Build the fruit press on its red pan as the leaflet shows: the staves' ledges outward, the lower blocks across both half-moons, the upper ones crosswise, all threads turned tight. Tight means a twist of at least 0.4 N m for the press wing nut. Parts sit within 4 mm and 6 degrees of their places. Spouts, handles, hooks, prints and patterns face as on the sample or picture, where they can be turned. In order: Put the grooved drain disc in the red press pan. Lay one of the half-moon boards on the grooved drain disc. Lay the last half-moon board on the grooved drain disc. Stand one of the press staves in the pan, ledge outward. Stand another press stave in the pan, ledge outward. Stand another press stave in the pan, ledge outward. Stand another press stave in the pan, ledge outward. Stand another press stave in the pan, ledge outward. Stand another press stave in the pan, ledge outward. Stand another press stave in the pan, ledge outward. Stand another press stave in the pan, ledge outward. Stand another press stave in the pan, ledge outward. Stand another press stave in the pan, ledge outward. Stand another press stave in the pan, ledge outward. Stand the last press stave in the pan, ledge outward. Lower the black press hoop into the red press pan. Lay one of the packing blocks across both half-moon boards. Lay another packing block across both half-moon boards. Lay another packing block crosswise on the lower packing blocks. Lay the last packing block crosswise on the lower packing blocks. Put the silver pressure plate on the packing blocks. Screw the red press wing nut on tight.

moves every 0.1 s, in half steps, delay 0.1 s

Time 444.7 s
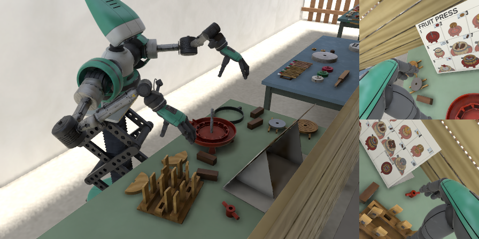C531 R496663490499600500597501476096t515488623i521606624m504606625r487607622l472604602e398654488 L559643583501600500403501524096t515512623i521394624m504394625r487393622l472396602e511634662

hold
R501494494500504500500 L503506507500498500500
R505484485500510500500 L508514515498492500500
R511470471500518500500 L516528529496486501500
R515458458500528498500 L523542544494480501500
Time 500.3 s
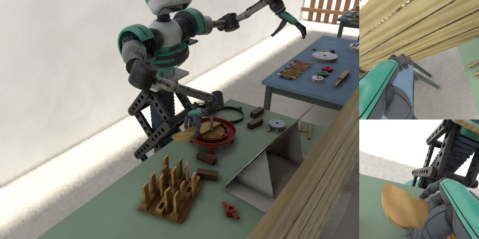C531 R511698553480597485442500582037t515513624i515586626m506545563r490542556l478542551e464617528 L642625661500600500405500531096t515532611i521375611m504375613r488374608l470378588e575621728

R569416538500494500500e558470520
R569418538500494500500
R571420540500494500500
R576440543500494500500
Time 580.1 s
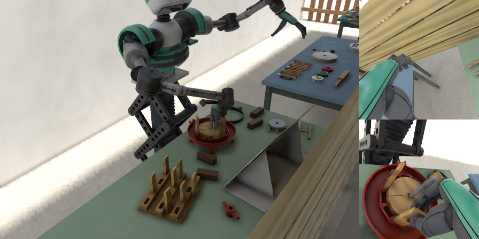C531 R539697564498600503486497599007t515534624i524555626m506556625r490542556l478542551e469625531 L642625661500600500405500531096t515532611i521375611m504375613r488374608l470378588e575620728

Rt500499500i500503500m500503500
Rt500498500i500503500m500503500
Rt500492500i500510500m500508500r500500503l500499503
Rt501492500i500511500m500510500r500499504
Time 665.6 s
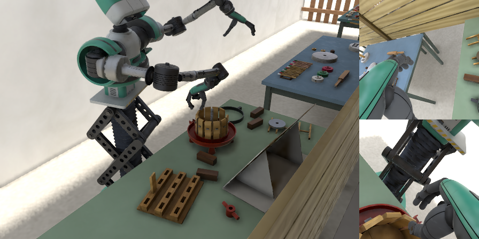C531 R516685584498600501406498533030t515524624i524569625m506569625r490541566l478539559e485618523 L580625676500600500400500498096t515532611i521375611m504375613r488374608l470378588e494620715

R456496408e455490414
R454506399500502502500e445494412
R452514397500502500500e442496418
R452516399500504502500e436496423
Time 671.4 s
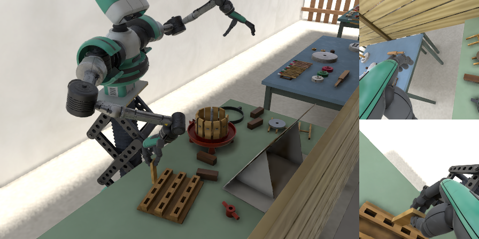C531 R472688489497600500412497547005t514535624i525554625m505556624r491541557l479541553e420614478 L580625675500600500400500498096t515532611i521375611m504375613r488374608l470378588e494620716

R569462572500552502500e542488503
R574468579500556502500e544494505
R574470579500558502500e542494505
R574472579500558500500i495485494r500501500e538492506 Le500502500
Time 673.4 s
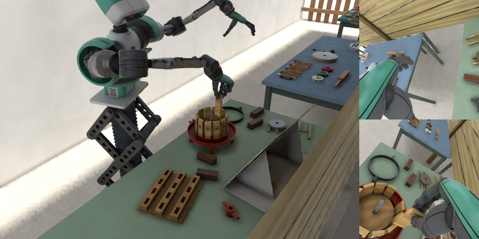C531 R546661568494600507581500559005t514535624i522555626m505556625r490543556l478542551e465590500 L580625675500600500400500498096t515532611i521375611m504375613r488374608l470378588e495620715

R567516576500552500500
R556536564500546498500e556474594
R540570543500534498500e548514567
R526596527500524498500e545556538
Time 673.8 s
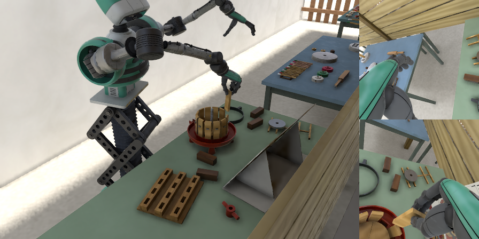C531 R556666581496600509595501533005t514535624i522555626m505556625r490543556l478542551e474584515 L580625676500600500400500498096t515532611i521375611m504375613r488374608l470378588e494620715

R518600515500516498500e536578514
R512588512500510498500e528582503
R509564510500506498500e516570499
R505544507500504500500e509552497
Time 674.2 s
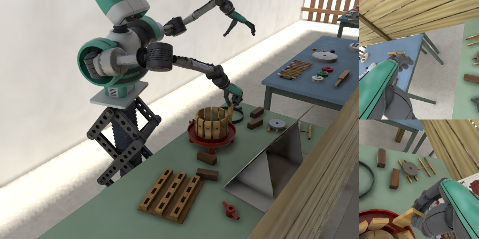C531 R560686584497599510597501522005t514535624i522555626m505556625r490543556l478542551e483601520 L580625675500600500400500498096t515532611i521375611m504375613r488374608l470378588e495621715

R504520503e503530496
hold
hold
R500498498500500498500
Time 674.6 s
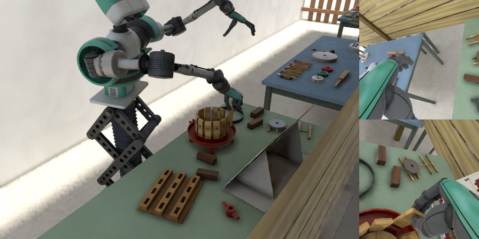C531 R560689585497599510598501521005t514535624i522555626m505556625r490543556l478542551e483605520 L580625675500600500400500498096t515532611i521375611m504375613r488374608l470378588e495620715

Rt505524491
hold
R498500502
R496504501501504504500
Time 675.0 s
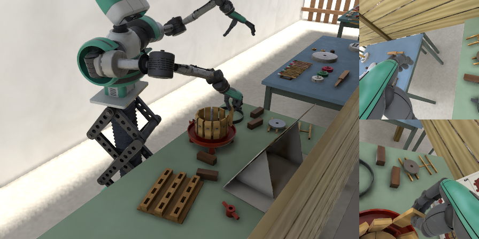C531 R560689584498600510598500521005t514535624i522555626m505556625r490543556l478542551e483605519 L580625675500600500400500498096t515532611i521375611m504375613r488374608l470378588e495620715

R492508499503506507500
R490510498503508509500
R488512498503508509500
R488510500503508509500
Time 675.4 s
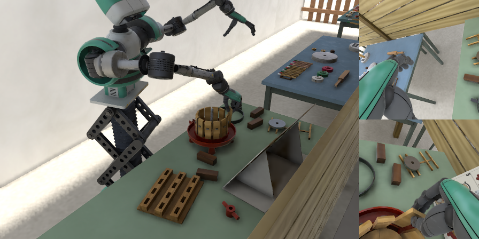C531 R558691584493599512599505516005t514535624i522555626m505556625r490543556l478542551e483606519 L580625675500600500400500498096t515532611i521375611m504375613r488374608l470378588e495620715

R490510498503508507500i498483492
R494510499
R498512498
R501508496
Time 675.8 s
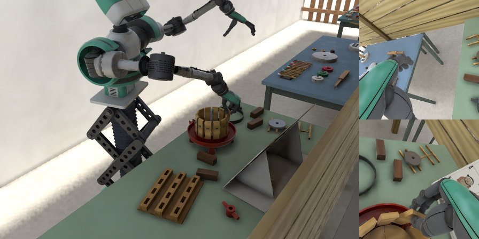C531 R557693584491599513599508513005t514534624i527552625m506556625r490543556l478542551e483607519 L580625675500600500400500498096t515532611i521375611m504375613r488374608l470378588e495620715

R501502496
R499502494
R499502494
R498506498
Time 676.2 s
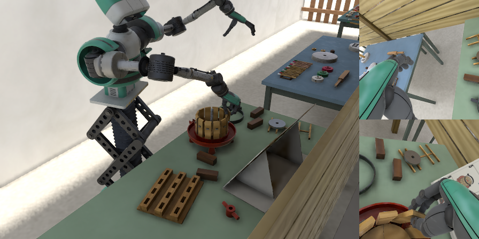C531 R557693583491599514599508513005t514534625i527551624m506557625r490543556l478542551e483607519 L580625675500600500400500498096t515532611i521375611m504375613r488374608l470378588e495620715

R496508501499500496500
R493510503497500491500t506526490
R491510507496500487500
R492512509494500487500
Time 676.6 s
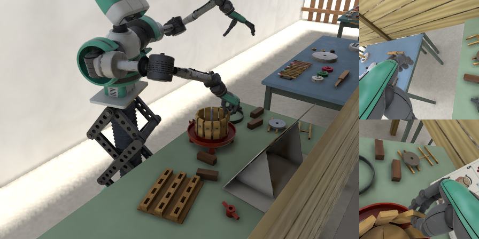C531 R556693584496599512599502513005t514534624i527551624m506556625r490543556l478542551e482607518 L580625675500600500400500498096t515532611i521375611m504375613r488374608l470378588e495620715

R494516509493500491500t507526490i492486493
R497520508493500495500e503520505
R495524505e504526503
R495520503494500499500i500485494m500493497e503518505
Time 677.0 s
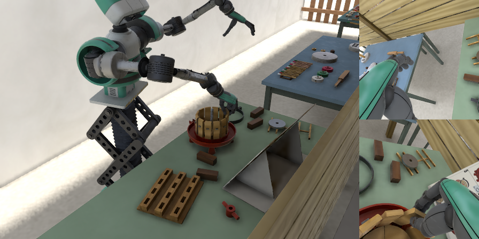C531 R556695586501600509599498513005t516533625i519553625m505554624r490543556l478542551e483608518 L580625675500600500400500498096t515532611i521375611m504375613r488374608l470378588e494620715

R492520501494500499500i502485494m500496499
R492520501t500526489i501487495m500493496
R494520501498500502500
hold
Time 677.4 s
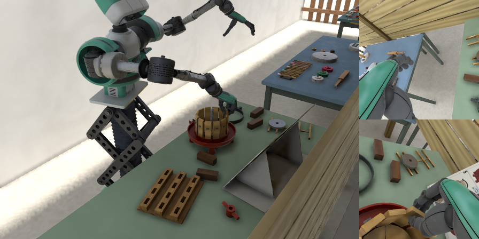C531 R555695586503600506599496513005t518534624i522554625m506554624r490543556l478542551e483610519 L580625675500600500400500498096t515532611i521375611m504375613r488374608l470378588e494620715

hold
hold
hold
R496508497
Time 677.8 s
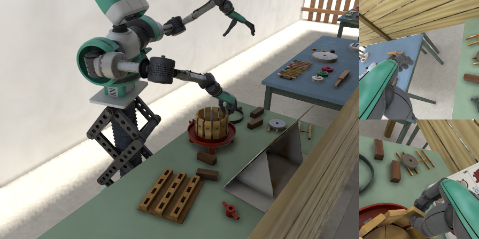C531 R555695586503600506599496513005t518534624i522554625m506554624r490543556l478542551e483610519 L580625675500600500400500498096t515532611i521375611m504375613r488374608l470378588e494620716

R496498497
R498492498498496502500
R499486496498492502500
R499486496500490502500
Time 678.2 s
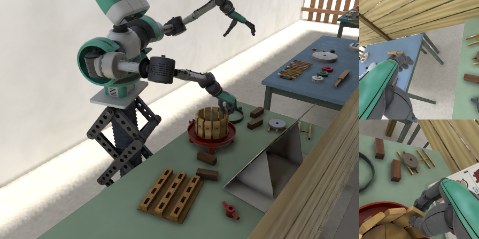C531 R554694586501600505599498516005t518534624i522554626m506555624r490543556l478542551e483608518 L580625675500600500400500498096t515532611i521375611m504375613r488374608l470378588e494620715

R497492495500490502500
R499496496500494500500
hold
hold
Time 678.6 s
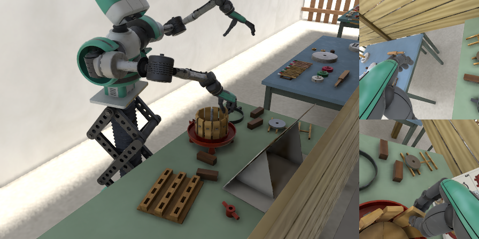C531 R554693585501600505598498520005t518534624i522554626m506555624r490543556l478542551e482607517 L580625675500600500400500498096t515532611i521375611m504375613r488374608l470378588e494620715

hold
R502500498503500505500
R507502497507500507500
R511502496511500510500
R511502494512500512500
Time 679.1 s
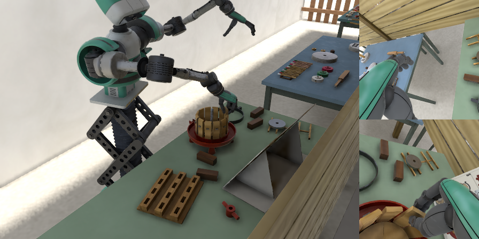C531 R555693585497600508598501520005t518534624i522554626m506555624r490543556l478542551e482608517 L580625675500600500400500498096t515532611i521375611m504375613r488374608l470378588e494620715

R511502494510500512500e502502502
R509502495509498510500e502504502
R506506499e502508502
R502508498502500500500e500506500
